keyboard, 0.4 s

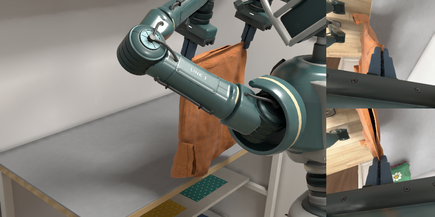R 273 332 1413, -19 97 17, -71 -26 65, 3. L 73 333 1191, -19 97 17, -71 -25 65, 3. Base. Camera 1545, 1 37 93, 100 -4 0

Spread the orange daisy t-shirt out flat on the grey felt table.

R> d3 r39 s3 i2 j2 x3 L> d3 r38 s3 i2 j2 x1
